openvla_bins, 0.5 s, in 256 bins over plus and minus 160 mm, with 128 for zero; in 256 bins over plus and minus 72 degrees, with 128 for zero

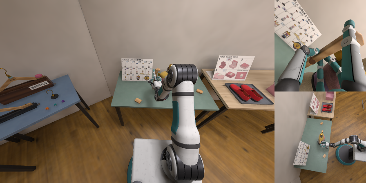R 187 -139 950, -1 -75 66, 100 0 2, 17, tips 0 -17 146, 97 -32 142, 9 14 145, -9 13 145, -91 -30 145. Base. Camera 897, 0 -65 -76

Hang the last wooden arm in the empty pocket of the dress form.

129 128 128 128 128 128 33 128 128 128 128 128 128 129 128 129 128 128 128 128 128 128 128 128 128
